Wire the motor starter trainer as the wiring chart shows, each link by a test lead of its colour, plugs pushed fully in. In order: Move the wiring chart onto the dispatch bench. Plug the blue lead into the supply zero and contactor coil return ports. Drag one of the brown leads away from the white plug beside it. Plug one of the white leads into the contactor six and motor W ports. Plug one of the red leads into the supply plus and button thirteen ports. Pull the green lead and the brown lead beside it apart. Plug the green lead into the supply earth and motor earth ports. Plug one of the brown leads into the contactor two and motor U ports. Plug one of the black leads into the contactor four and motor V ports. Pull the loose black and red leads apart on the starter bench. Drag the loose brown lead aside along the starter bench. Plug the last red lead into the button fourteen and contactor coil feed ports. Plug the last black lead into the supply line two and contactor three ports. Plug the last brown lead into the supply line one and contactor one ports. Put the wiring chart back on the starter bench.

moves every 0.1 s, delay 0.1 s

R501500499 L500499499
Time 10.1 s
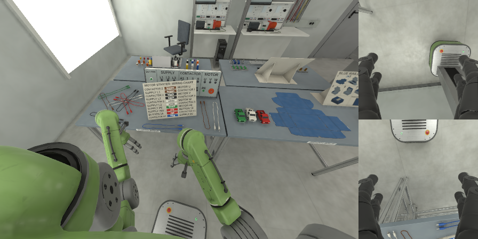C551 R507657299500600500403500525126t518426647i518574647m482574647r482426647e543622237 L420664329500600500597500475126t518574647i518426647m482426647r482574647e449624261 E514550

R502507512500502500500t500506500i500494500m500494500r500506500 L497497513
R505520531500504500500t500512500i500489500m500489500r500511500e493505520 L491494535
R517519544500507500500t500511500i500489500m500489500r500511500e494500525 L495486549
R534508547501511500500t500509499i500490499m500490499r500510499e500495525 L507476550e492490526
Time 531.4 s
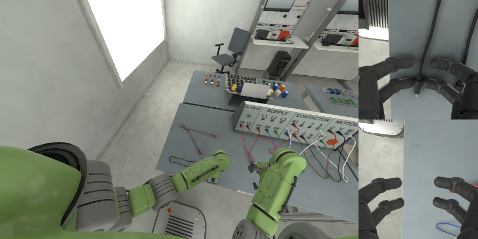C551 R599677289500600500512500599046t519469631i518531631m482531631r482469631e551630231 L547709302500600500514500599021t518524631i518487631m482487631r482514631e480633267 E514550

Lt500489500m500500499r500500499
Lt500502499i500503498m500504498r500497498
Lt500499497i500510495m500512495r500489495
R499500500 L499496500t500495496i500515492m500517492r500483492
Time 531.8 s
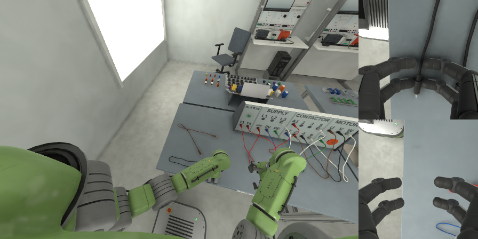C551 R599677289500600500512500599046t519469631i518531631m482531631r482469631e551630231 L547709302500600499514501599010t518516630i518490630m482488630r482513630e480633267 E514550

R500500501 L499490500t500492496i500514493m500517491r500482491
L499480500t500494498i500509496m500517491r500482491
L497471500i500509496m500518491r500482491
L488465501t500493497r500481490
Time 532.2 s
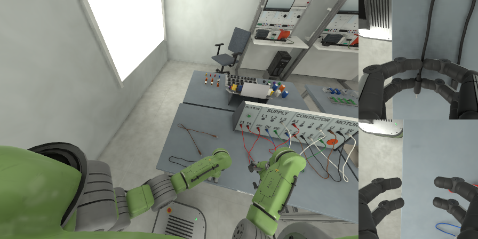C551 R600678290500600500512500599046t519469631i518531631m482531631r482469631e551630232 L547703302500600500514500599000t518513629i518498627m482489631r482512631e479632266 E514550

R497499502 L477465504i500510495m500519490
R490502517 L462470508500500500500t500492496i500511494m500520489r500480489
R482505533 L452476510
R475507541 L447479511i500511493r500479488
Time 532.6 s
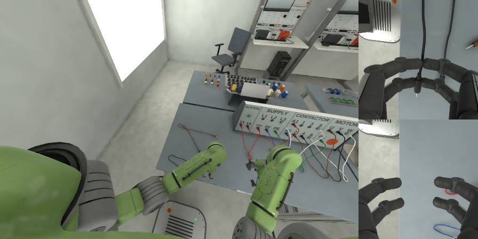C551 R597678295500600500512501599046t519469631i518531631m482531631r482469631e552631233 L536690305501600500514500599000t518513630i518498629m482490632r482512632e472630264 E514550

R470507540 L447480511
R463507532 L447480511m500520488
R457508523 L451481510
R452508516 L468487505
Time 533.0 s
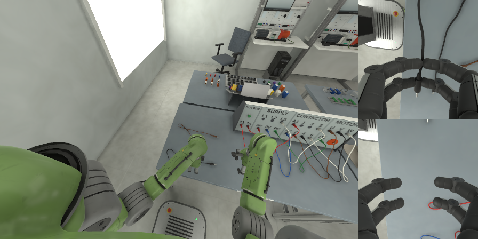C551 R584682309500600499512501599046t519469631i518531631m482531631r482469631e554633240 L514682309501600500514500599000t518513630i518498629m482490632r482512632e459628257 E514550

R451508514 L487495501
R452509514501499500500 Lt500492495
R456509514
R471506509
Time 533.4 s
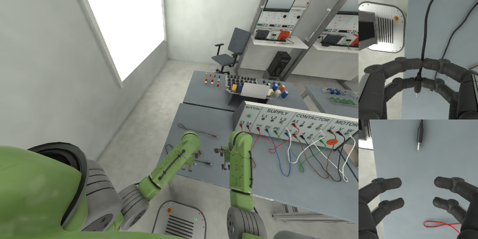C551 R565686316501600499511501599046t519469631i518531631m482531631r482469631e551636242 L509680311500600500514500599000t518512630i518498629m482490632r482512632e456627256 E514550

hold
hold
hold
hold
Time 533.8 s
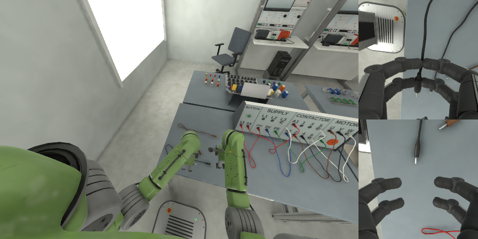C551 R560687318501600500511500599046t519469631i518531631m482531631r482469631e550637242 L509680310500600500514500599000t518512630i518498629m482490632r482512632e456627255 E514550

Li500512492
hold
L500501500t500492495
hold
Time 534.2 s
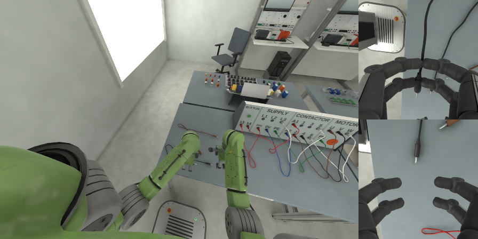C551 R560687318500600500511500599046t519469631i518531631m482531631r482469631e550637242 L509680310500600500514500599000t518512630i518498629m482490632r482512632e456627256 E514550

hold
hold
Rt500504500i500494500m500494500r500506500 L486499503
R500500499t500510500i500489500m500489500r500511500 L474499506
Rt500502499i500496499m500496499r500504499 L478499504
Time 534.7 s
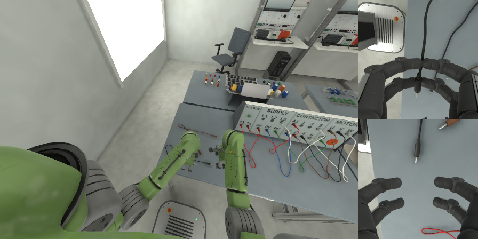C551 R560687318500600500511500599044t519470631i518530631m482530631r482470631e550637242 L507680311500600500514500599000t518512630i518498629m482490632r482512632e455627255 E514550

R497501499t500504498i500493497m500493497r500507497
R487509501500503500500t500501500i500497500m500497500r500503500
R475518503500506500500t500502501e496504500
R467523505501508501500t500503501
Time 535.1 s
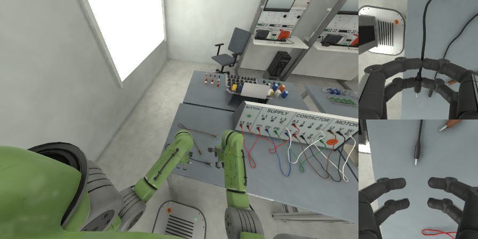C551 R558688318500600500513500599029t519476629i518521629m482521629r482479629e550638242 L502680312500600500514500599000t518512630i518498629m482490632r482512632e454627253 E514550

R465525504501508501500t500502499i500497499m500497499r500503499
R467526504501508500500t500506497i500490496m500490496r500510496
R473526503501506500500t500501500i500499500m500499500r500501500
R484523501501504501500i500503502m500503502r500497502
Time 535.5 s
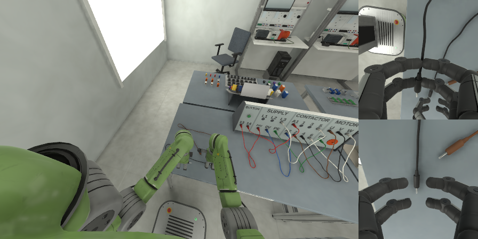C551 R544699320500600500524500597022t519480629i518517629m482517629r482483629e547641243 L502680312500600500514500599000t518512630i518498629m482490632r482512632e453627253 E514550

R494520500
R499515499i500503501
R500511499
hold
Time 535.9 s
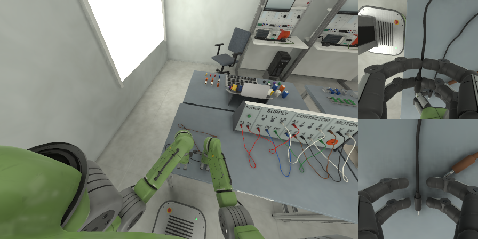C551 R540708321500600500527500596025t519479630i518520631m482520631r482480631e547643244 L502680312500600500514500599000t518512629i518498629m482490632r482512632e454627253 E514550

hold
hold
hold
Rt500506500i500495500m500496500r500504500
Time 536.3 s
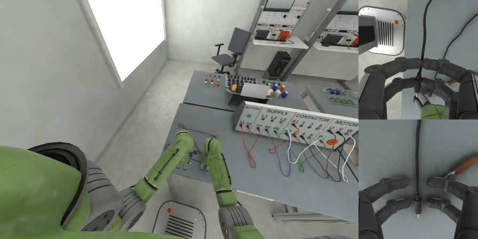C551 R540709321500600500527500596025t519479630i518520630m482520630r482480630e547643244 L502680312500600500514500599000t518512629i518498630m482490632r482512632e454627254 E514550

Ri500490500
Ri500495500m500495500r500504500
Rt500503501i500495501m500496501r500504501
Rm500496501r500504501
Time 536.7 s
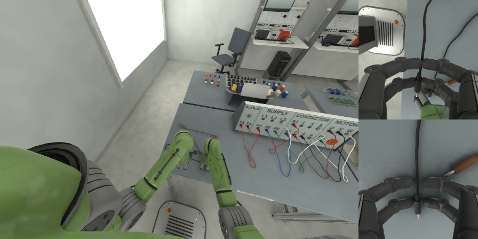C551 R540709321500600500527500596012t519485630i518513630m482516630r482484630e547643244 L502680312500600500514500599000t518512629i518498630m482490632r482512632e454627253 E514550

Rt500503500i500497500m500496500r500504500
Rt500501500i500499500m500499500r500501500
Rt500501498i500495497m500495497r500505497
Rt500504496i500490494m500490494r500510494
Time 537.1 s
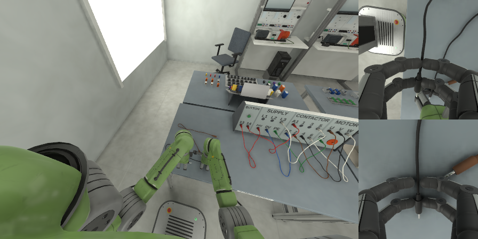C551 R540709321500600501527500596007t519488630i518511631m482513631r482487630e547643244 L502680312500600500514500599000t518511629i518498630m482490632r482512632e454627254 E514550

Rt500507495i500487492m500486492r500514492 L499500500
R500497499t500507497m500486493r500514493 L486498507500498500500
R500492499i500491495 L468496518500495500500
R500480499m500486493r500514493 L460492532500489500500
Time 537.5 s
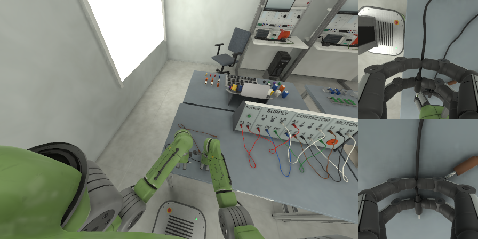C551 R540709321500600500527500596000t519490628i518505628m482511629r482488629e546643244 L500680314500600500513500599000t518511629i518497630m482490632r482512632e453627253 E514550

R499467499t500507497i500490494r500515493 L461489543500483500500
R490459498500492500500i500489494m500485493 L463487549501479501500
R479457498499480500500 L463486549501478501500
R468458496499471499500t500507496r500516492 L458485543501478501500
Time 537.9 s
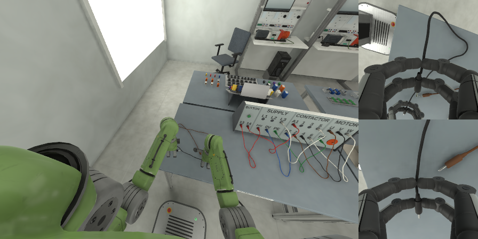C551 R539697321499600501523499597000t519491629i518506629m482511630r482488630e547641244 L484676330501600499492501600000t518511629i518497630m482490632r482512632e456626260 E514550

R461459495499465499500i500488493 L451484536501477501500
R457461494499462500500t500508495m500484491e494488506 L445485526501477501500e493495519
R456461494499461500500 L441485517501478501500
R456461495500461500500 L439485510501479501500
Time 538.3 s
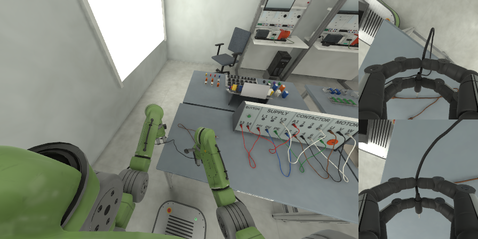C551 R524680319500600501477499597000t519491629i518505629m482511630r482488631e543635245 L464670345501600499460501592000t518511629i518497630m482490632r482512632e455622271 E514550

R456461495499461500500 L439484507501479501500
R457461494499461500500 L439485503501478501500
R457461495499461501500r500517491 L439484500500478501500
R458462494500461501500 L440483495500479501500
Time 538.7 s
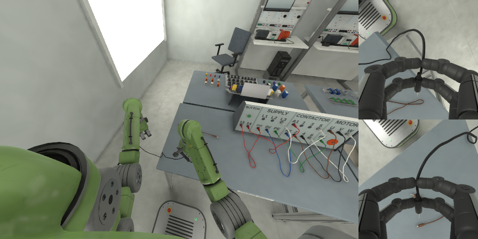C551 R506664317501600501428500569000t519491629i518505629m482511630r482488631e537625250 L439664349501600500434501575000t518511629i518497630m482490632r482512632e449619275 E514550

R459462494500462500500 L441482492500479501500
R471472495500473500500 L442482487500479501500r500479488e482493506
R487487497500488501500 L443480484500479501500e481494505
Re500490500 L444479481500479501500e480491504
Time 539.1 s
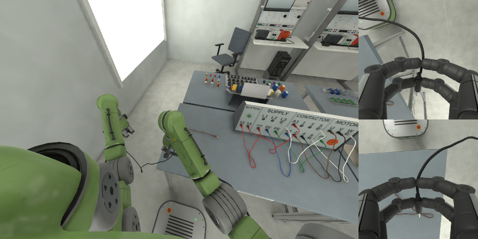C551 R490649315501600501403500526000t519491629i518505629m482511630r482488631e530612254 L414657346501600500414501552000t518511629i518497630m482490632r482512632e442614277 E514550

L446478478500479501500
L462484483500485501500
L484492491500493501500
hold
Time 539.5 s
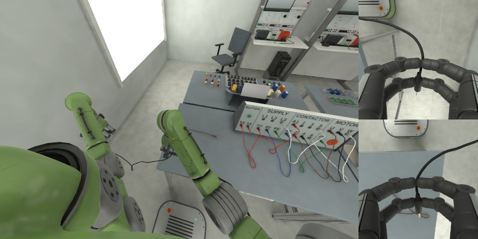C551 R489649315500600501403500524000t519491629i518505629m482511630r482488631e530611254 L392650339501600501403501526000t518511629i518497630m482490632r482511633e434610278 E514550

hold
hold
Lm500521488
R501499498 L501498499
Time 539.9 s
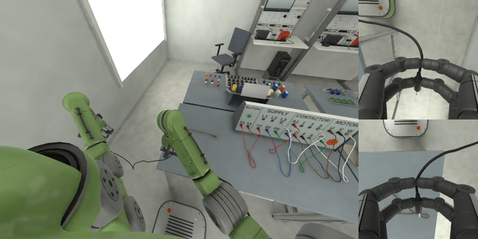C551 R489649315500600500403499524000t519491629i518505629m482511630r482488631e530611254 L392650339500600500403500525000t518511629i518497630m482490632r482511633e434610278 E514550

L502498498
Lt500493496r500479487
Lm500521487
hold
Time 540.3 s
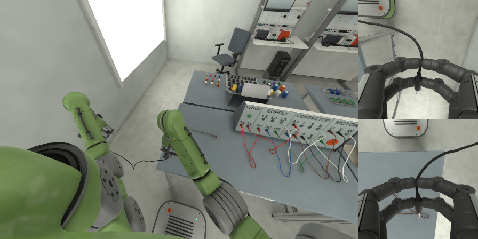C551 R489649315500600501403499524000t519491629i518505629m482511630r482488631e531611254 L392650339500600500403500525000t518511629i518497630m482490633r482511633e434610278 E514550

Li500513491
hold
R501499498
hold
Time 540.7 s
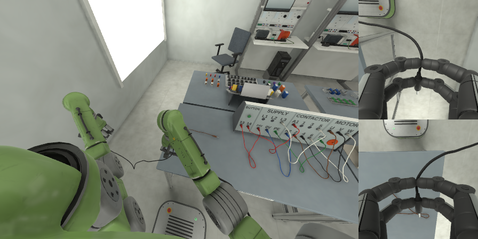C551 R489649315500600500403499524000t519491629i518505629m482511630r482488631e530611254 L392649339500600500403500525000t518511629i518497630m482490633r482511633e434610278 E514550

hold
hold
B500498500
Lt500492496 B501496500
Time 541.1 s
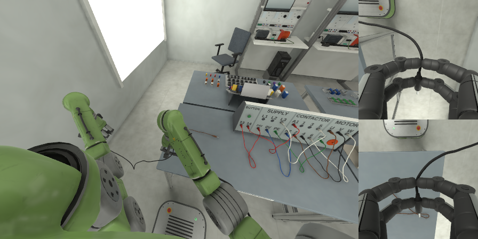C551 R489649315500600501403499524000t519491629i518505629m482511630r482488631e531611254 L392649339500600500403500525000t518511629i518497630m482490633r482511633e434610278 E514550

B502494500
Lr500478487 B502493500
B502492500
Li500514490 B502491500
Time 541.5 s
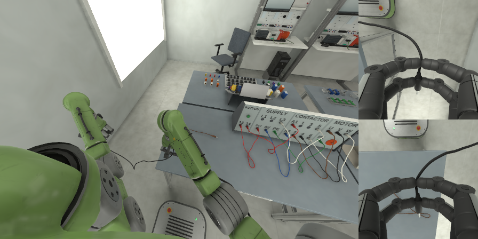C551 R490649315500600500403500524000t519491629i518505629m482511630r482488631e531611254 L392650339500600500403500525000t518511630i518497630m482490633r482511633e435610278 E514550

B502491500
B502490500
B503490500
B503490500
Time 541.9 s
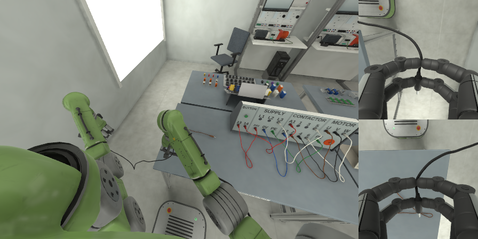C551 R489649315500600501403499524000t519491629i518505629m482511630r482488631e530611254 L392649339500600500403500525000t518511630i518497630m482490633r482511633e434610278 E514550

B502490500
B502490500
B502491500
B502493500
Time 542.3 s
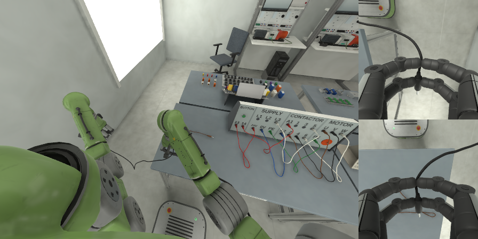C551 R489649315500600500403499524000t519491629i518505629m482511630r482488631e530611254 L392649339500600500403500525000t518511630i518497631m482490633r482511633e434610278 E514550

B501495500
B501496500
B501497500
hold
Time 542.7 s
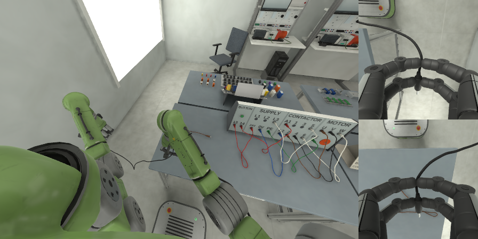C551 R489649315500600501403499524000t519491629i518505629m482511630r482488631e530611254 L392649339500600500403500525000t518511630i518497631m482490633r482511633e434610278 E514550

B501496500
B502490500
B504482501
B506475500
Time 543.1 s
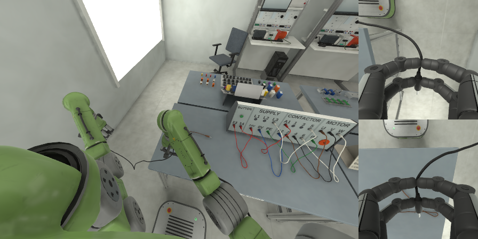C551 R490649315500600500403500524000t519491629i518505629m482511630r482488631e532611254 L393650339501600500403501525000t518511630i518497631m482490633r482511633e436610278 E514550

B508468500
B510461500
B511455501
B513450500
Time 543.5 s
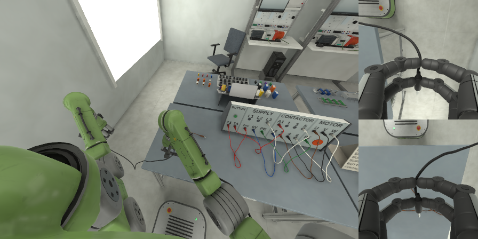C551 R490649315500600501403500524000t519491629i518505629m482511630r482488631e532611254 L393649339500600500403500525000t518511630i518497631m482490633r482511633e436609278 E514550

B514445500
B515440500
B515436501
B516433500
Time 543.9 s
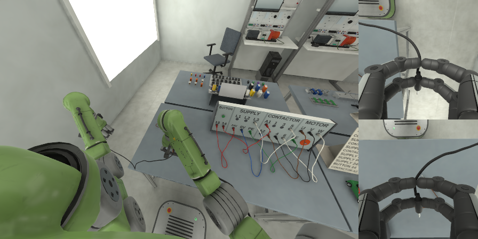C551 R490649315500600500403500524000t519491629i518505629m482511630r482488631e532611253 L393650339501600500403501525000t518511630i518497631m482490633r482511633e436609278 E514550

B517430500
B518428500
B518427501
B518427500
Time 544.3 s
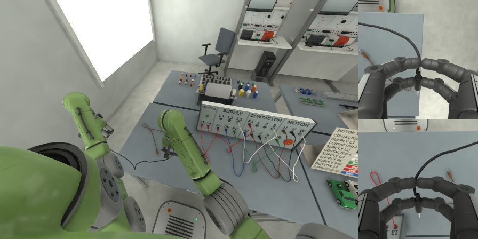C551 R489649315500600501403499524000t519491629i518505629m482511630r482488631e531611254 L392649339500600500403500525000t518511630i518497631m482490633r482511633e434610278 E514550

B518429500
B517430500
Ri500488493 B517432501
B516434501
